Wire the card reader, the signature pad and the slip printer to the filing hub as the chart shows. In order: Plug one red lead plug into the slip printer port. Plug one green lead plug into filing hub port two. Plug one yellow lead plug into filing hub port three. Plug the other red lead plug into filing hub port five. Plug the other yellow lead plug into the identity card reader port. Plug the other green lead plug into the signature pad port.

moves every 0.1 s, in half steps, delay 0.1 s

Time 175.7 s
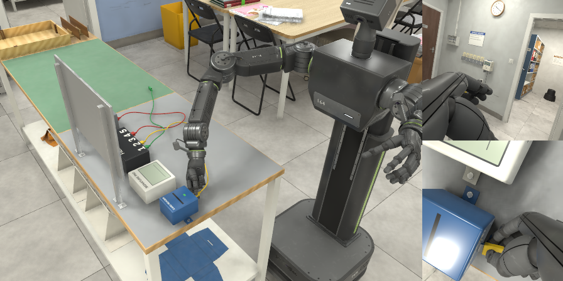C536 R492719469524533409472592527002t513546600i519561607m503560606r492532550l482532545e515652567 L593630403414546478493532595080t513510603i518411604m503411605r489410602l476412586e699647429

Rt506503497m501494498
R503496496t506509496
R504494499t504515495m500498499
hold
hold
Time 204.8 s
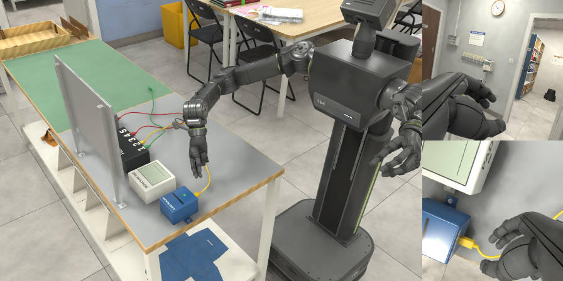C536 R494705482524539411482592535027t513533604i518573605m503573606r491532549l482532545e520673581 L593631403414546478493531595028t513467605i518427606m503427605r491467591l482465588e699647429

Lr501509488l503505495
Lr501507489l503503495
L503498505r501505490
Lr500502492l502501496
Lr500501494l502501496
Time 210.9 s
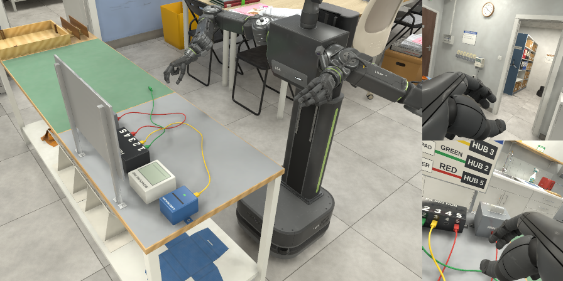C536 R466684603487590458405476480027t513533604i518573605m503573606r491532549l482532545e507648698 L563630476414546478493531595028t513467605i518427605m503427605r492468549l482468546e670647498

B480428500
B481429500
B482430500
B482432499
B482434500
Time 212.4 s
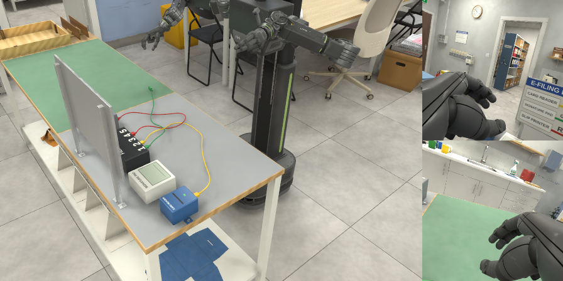C536 R430684689487590458405476480027t513533604i518573605m503573606r491532549l482532545e471648786 L527630562414546478493532595028t513467605i518427605m503427605r492468549l482468546e633647585

B497490500
hold
hold
hold
hold
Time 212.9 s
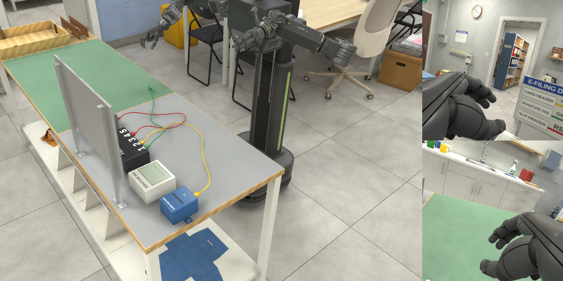C536 R429684692486590458405476480027t513533604i518573605m503573606r491532549l482532545e469648791 L526630565414546478493531595028t513467605i518427605m503427605r492468549l482468546e631647590

hold
hold
L502500500
L505504493502498502500
L509512481507498505500
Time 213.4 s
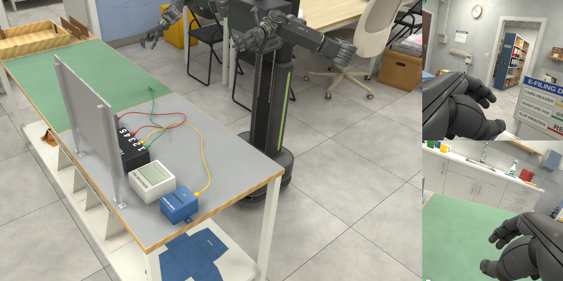C536 R429684692487590458405476480027t513533604i518573605m503573606r491532549l482532545e469648791 L526630565414546478493532595028t513467605i518427605m503427605r492468549l482468546e631647590

L513524472512496510500e501548504
L512538462518496515500e497576506
L505552458521496520500e485596506
L487566459527500523500e467612505
L458578473530508525500e442628507
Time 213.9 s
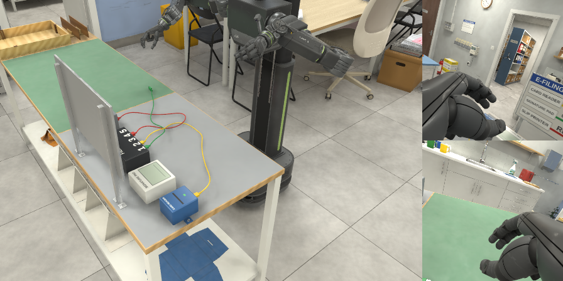C536 R429684692487590458405476480027t513533604i518573605m503573606r491532549l482532545e469648791 L527637558411540481488520597028t513467605i518427605m503427605r492468549l482468546e631658591

L419584497532516528500e410634505
L374586526532526526500e375634506
L330596557531534519500e347620507
L295618586532538503500
L273646618529542485500
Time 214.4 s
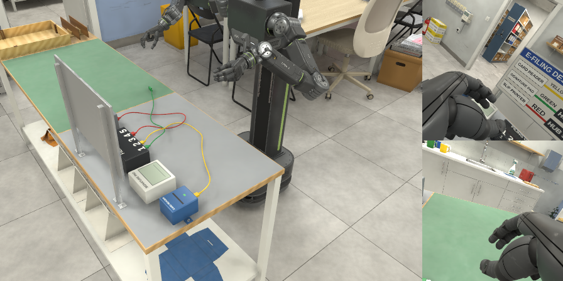C536 R429684692486590458405476480027t513533604i518573605m503573606r491532549l482532545e469648791 L504656560404527503501495600028t513467605i518427605m503427605r492468549l482468546e612685592

L267662658521546469500e312556532
L270662703507550461500e311532541
L287646742491556456500e314508548
L314626765477558456500e319488555
L347606771462560459500e327470563
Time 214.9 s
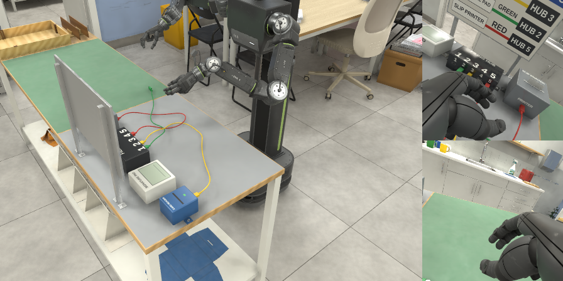C536 R429684692486590458405476480027t513533604i518573605m503573606r491532549l482532545e469648791 L457688599419546537532483593028t513467605i518427605m503427605r492468549l482468546e572696598

L382590758451558464500e343456567
L415576733442554470500e361448568
L441564699437548475500e379444569
L461552662436542483500e400444564
L473542625439534488500e419446560
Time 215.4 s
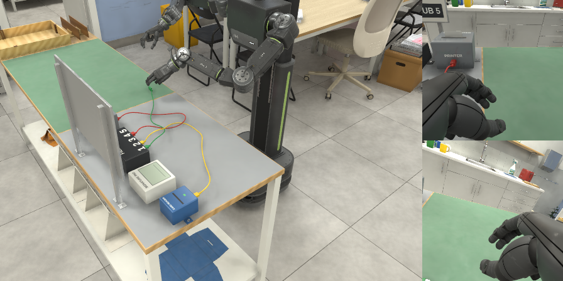C536 R429684693487590458405476480027t513533604i518573605m503573606r491532549l482532545e469648791 L435707649450577539564503577028t513467605i518427605m503427605r492468549l482468546e540688612

L483532592447528491500e437454552
L488522563458520495500e452462543
L493512539470514497500e469474529
L498506522482508499500e483484517
hold
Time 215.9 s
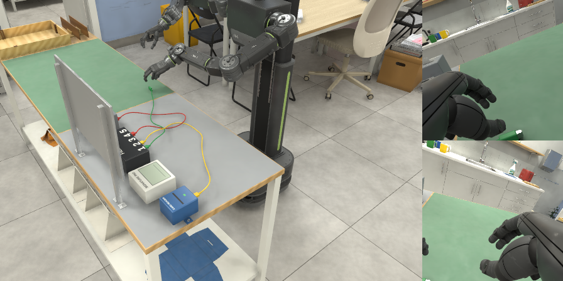C536 R429684692487590458405476480027t513533604i518573605m503573606r491532549l482532545e469648791 L431713665459589519576523560028t513467605i518427605m503427605r492468549l482468546e527679622

L502498502
hold
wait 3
L504498499
L505498497
hold
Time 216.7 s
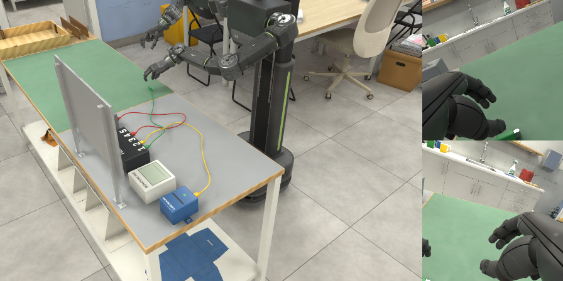C536 R429684692487590458405476480027t513533604i518573605m503573606r491532549l482532545e469648791 L431714666459590517577524559028t513467605i518427605m503427605r492468549l482468546e526678623

hold
hold
L502518498
L503538496
L503556496
L503562496
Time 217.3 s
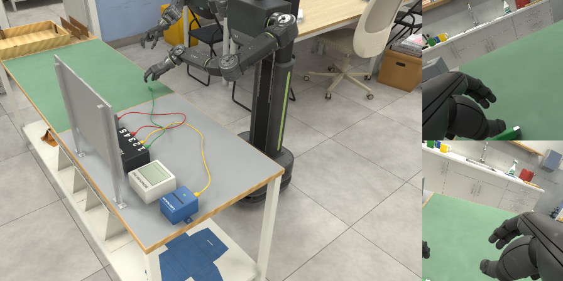C536 R429684692487590458405476480027t513533604i518573605m503573606r491532549l482532545e469648791 L431716665459590517577524559028t513467605i518427605m503427605r492468549l482468546e527679623

L502556498
L502544500
L502526500e503506507
hold
hold
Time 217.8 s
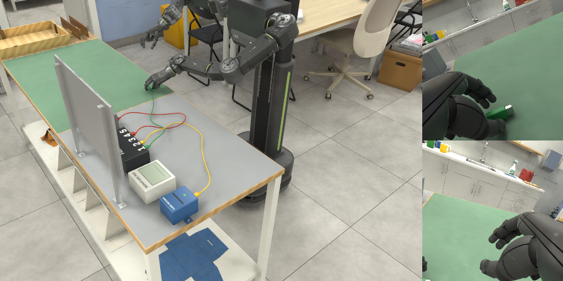C536 R429684692487590458405476480027t513533604i518573605m503573606r491532549l482532545e469648791 L431727665459590517577524559026t513466604i518427605m503427605r492468549l482468546e528684626

L502506498500500500500t498502500
Lt498502499
Lt497502498
L500504498t498501500i500513500m500512500
Lt499496499i501510501
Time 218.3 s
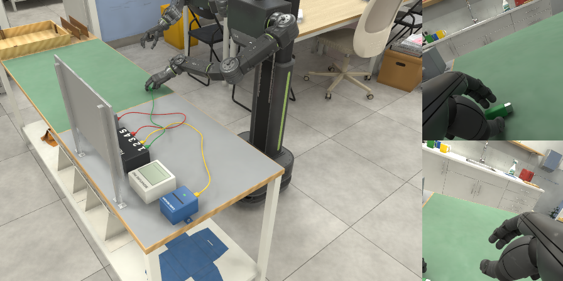C536 R429684692487590458405476480027t513533604i518573605m503573606r491532549l482532545e469648791 L431727665459590517577524559025t514465602i518427605m503427605r492468549l482468546e528684626

Lt501487496i501510501m500512500
Li500510500m500509500
Li499511500m500511500
Lt502494498i499512499
Lt503493497i499513498m499512498
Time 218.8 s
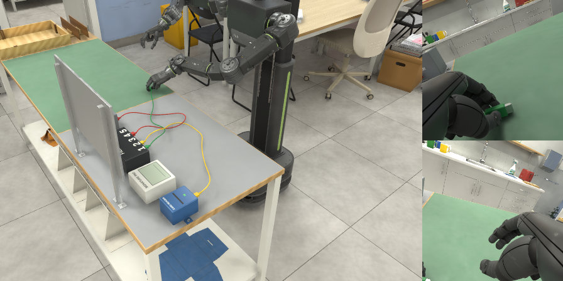C536 R429684692487590458405476480027t513533604i518573605m503573606r491532549l482532545e469648791 L431727664459589517577525559004t514457600i518440607m504439607r492468549l482468546e528684626

Lt504492496
Lt504491495
Lt503490495
Lm500509498
hold
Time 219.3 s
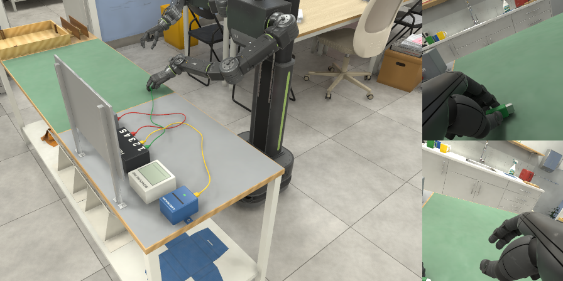C536 R429684692487590458405476480027t513533604i518573605m503573606r491532549l482532545e469648791 L431727665458589517577525559004t515458601i518442607m503441607r492468549l482468546e528684626

hold
L507484497504500499500
L512464490507498497500
L524444467515492496500
L540438444523484494500t500489495e527484436
L552446421532480493500t498489495m500506499e543490422
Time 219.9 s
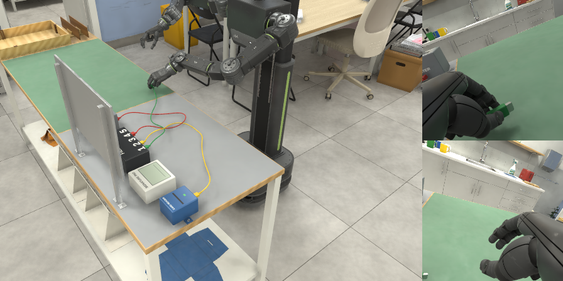C536 R429684692487590458405476480027t513533604i518573605m503573606r491532549l482532545e469648791 L433721662459589520576521562002t517458602i517442607m502445606r492468549l482468546e529683622

L559458411536476492500t497489494m500507499e556494418
L562468405538476490500t497488494
L563474403540476490500m501508498
L563476403540476490500
L563476403540476490500e574498435
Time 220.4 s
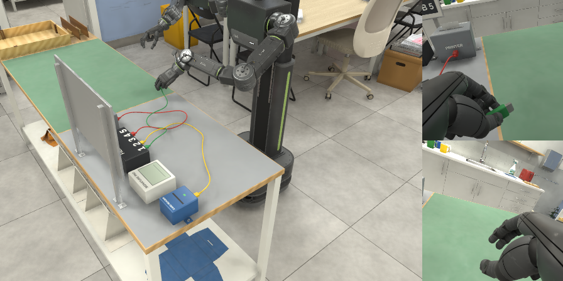C536 R429684692487590458405476480027t513533604i518573605m503573606r491532549l482532545e469648791 L445713644460584536565498576002t515459602i517443607m502446608r492468549l482468546e540682606

L564478405540474490500e573494441
L564480405540474490500
L562482407538474492500
L562486409538474492500
L559488411538472492500
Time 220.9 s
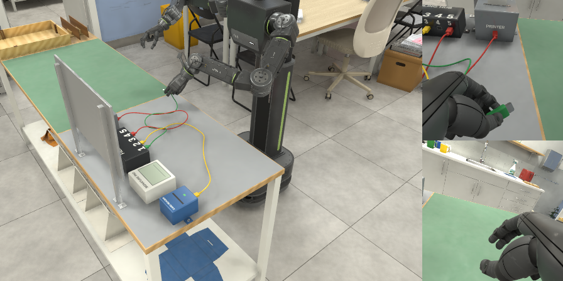C536 R429684692487590458405476480027t513533604i518573605m503573606r491532549l482532545e469648791 L457709625456574551549472582002t515459602i517443607m502446608r492468549l482468546e556682594

L559490413538472492500
L559492416538472492500e570490471
L558494418536470494500e567488475
L556498418536470494500e564488478
L556500422536470494500
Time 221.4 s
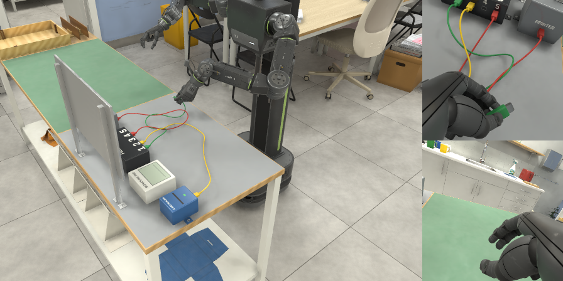C536 R429684692487590458405476480027t513533604i518573605m503573606r491532549l482532545e469648791 L469707607448561560530448580002t515459602i517443607m502445608r492468549l482468546e572681588

L553502428534470493500
L547502435529472495500
L539502448523476496500
L529502460519482497500
L518500477
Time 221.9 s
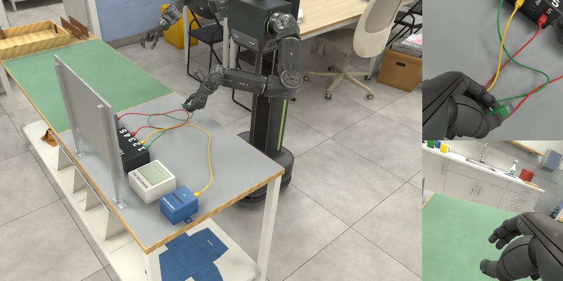C536 R429684692487590458405476480027t513533604i518573605m503573606r491532549l482532545e469648791 L478707593438550560512430571002t515459602i517443607m502445608r492468549l482468546e583680585

hold
hold
hold
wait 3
B506504500
B516511500
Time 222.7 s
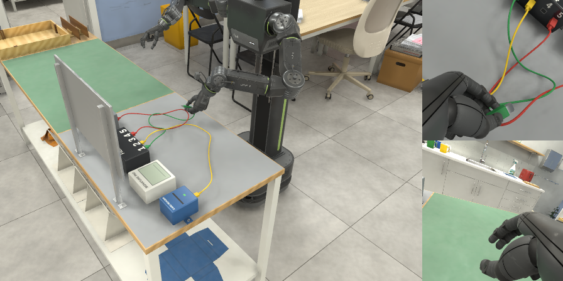C536 R429684692487590458405476480027t513533604i518573605m503573606r491532549l482532545e469648791 L480707591437548560510428568002t515459602i517443607m502445608r492468549l482468546e585679585

B528519500
L500506490 B538525501
B546530501
B550533501
B551535501
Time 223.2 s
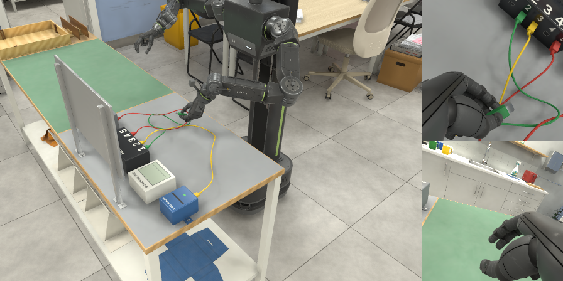C536 R423684674487590458405476480027t513533604i518573605m503573606r491532549l482532545e462648772 L474708573436548560510428568002t515459602i517443607m502445608r492468549l482468546e580679567

B550534501
B547531501
B540526501
B531521501
B520514500
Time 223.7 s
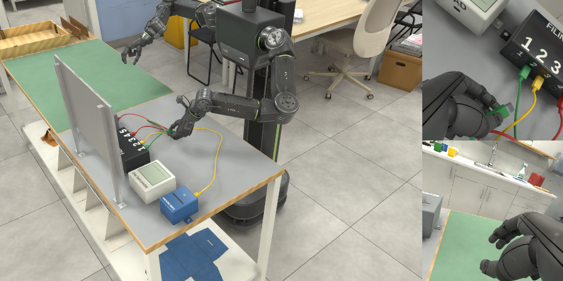C536 R413684644487590458405476479027t513533604i518573605m503573606r491532549l482532545e453648744 L465708543436548560509428568002t515459602i517443607m502445608r492468549l482468546e571679538

hold
hold
hold
hold
hold
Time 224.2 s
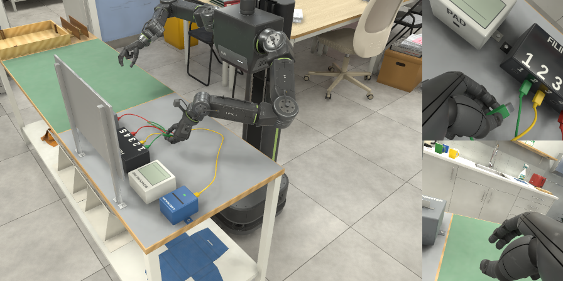C536 R412684640486590458405476480027t513533604i518573605m503573606r491532549l482532545e451648738 L463707539436548560510428569002t515459602i517443607m502445608r492468549l482468546e569679532

hold
hold
hold
hold
hold
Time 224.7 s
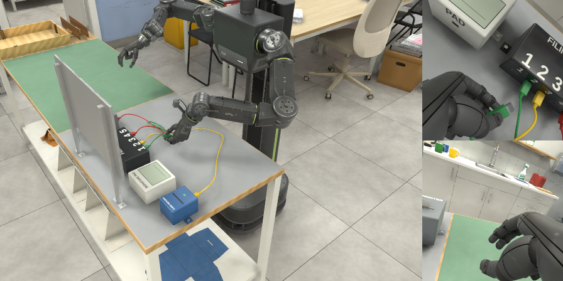C536 R412684639487590458405476479027t513533604i518573605m503573606r491532549l482532545e451648738 L463707538436548560510428568002t515459602i517443607m502445608r492468549l482468546e569679532

hold
L510500491504496499500
L519502481511490498500
L530506466517482497500
L538508456523478498500
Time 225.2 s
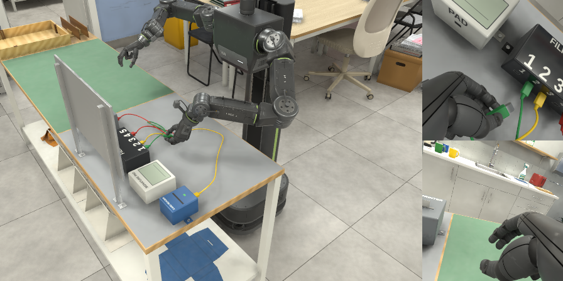C536 R412684639487590458405476479027t513533604i518573605m503573606r491532549l482532545e451648738 L464708537435547560508426567002t515459602i517443607m502445608r492468549l482468546e570679532

L544510444527474496500
L547512439529472495500
L549512437529470495500
L549512437529470495500
L549512435529470495500
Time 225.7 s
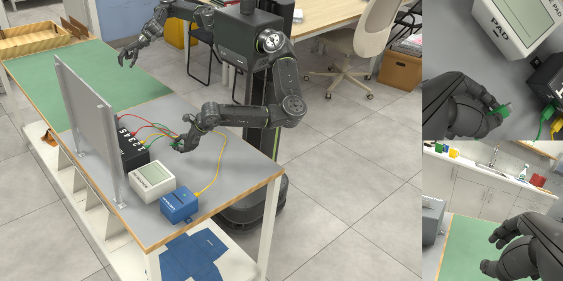C536 R412684639487590458405476479027t513533604i518573605m503573606r491532549l482532545e451648738 L472710526426539555494415552002t515459602i517443607m502445608r492468549l482468546e577678532

L543514434531470495500
L530524432529472497500
L511534431523476496500
L493538442515484496500
L485534459509490497500
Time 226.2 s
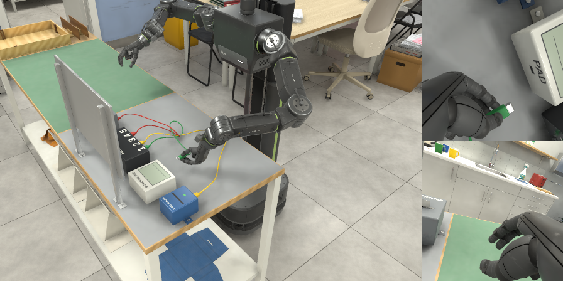C536 R412684639487590458405476479027t513533604i518573605m503573606r491532549l482532545e451648738 L479714511417530546483406530002t515459602i517443607m502445608r492468549l482468546e580678532

L485522479
hold
hold
hold
hold
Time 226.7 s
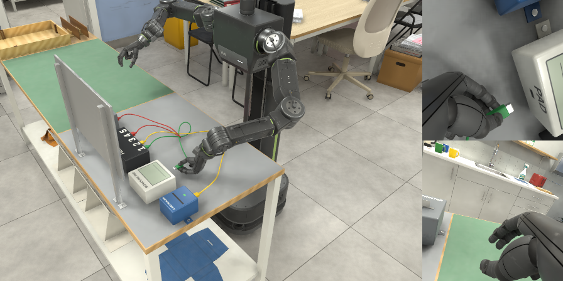C536 R412684639487590458405476479027t513533604i518573605m503573606r491532549l482532545e451648738 L477718506415529544481405526002t515459602i517443607m502445608r492468549l482468546e575680533

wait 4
L500500502
hold
hold
L502498500
hold
hold
L493498491498504502500
L483500479496508501500
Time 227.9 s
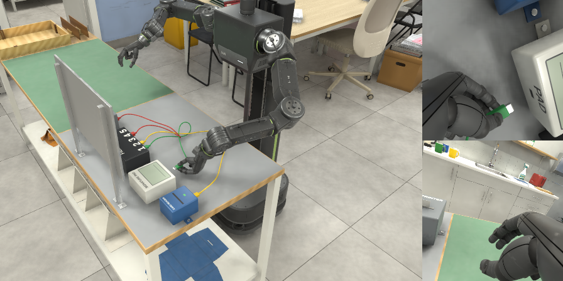C536 R412684639487590458405476479027t513533604i518573605m503573606r491532549l482532545e451648738 L477718506415530543480405526002t515459602i517443607m502445608r492468549l482468546e574680533

L476500472494510501500
L476500472494510499500
L481500479496508499500
L486500486
L489498490
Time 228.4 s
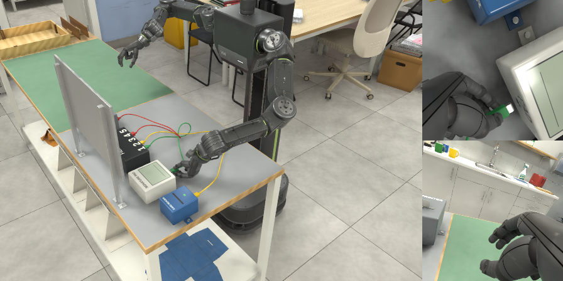C536 R412684639487590458405476479027t513533604i518573605m503573606r491532549l482532545e451648738 L472719501418531548482406530002t515459602i517443607m502445608r492468549l482468546e566680533

L493498493
L493498495
L493498495
L491498494
L489498494
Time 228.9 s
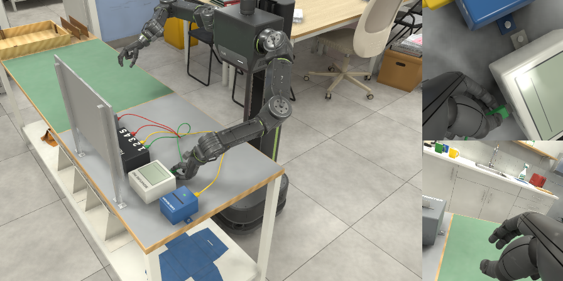C536 R412684639487590458405476479027t513533604i518573605m503573606r491532549l482532545e451648738 L471719499418531549483406530002t514459602i517443607m502445608r492468549l482468546e562679533

L491498494
hold
L496498499
L500498502
hold
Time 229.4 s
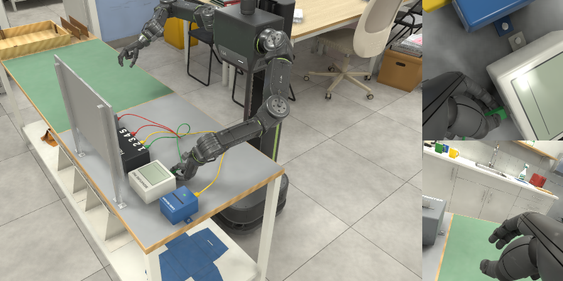C536 R412684639487590458405476479027t513533604i518573605m503573606r491532549l482532545e451648738 L470719499418531549482406530002t512459602i517443607m502445608r492468549l482468546e560679533

hold
hold
L498494502
hold
L496494499
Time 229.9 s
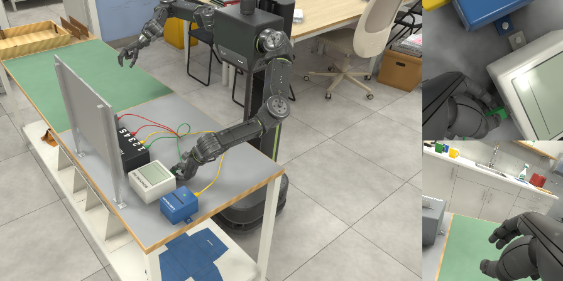C536 R412684639487590458405476479027t513533604i518573605m503573606r491532549l482532545e451648738 L470719499418531549482406530002t512459602i517443607m502445608r492468549l482468546e561679533

L494494497
L490494496
L488494498
L490496498
hold
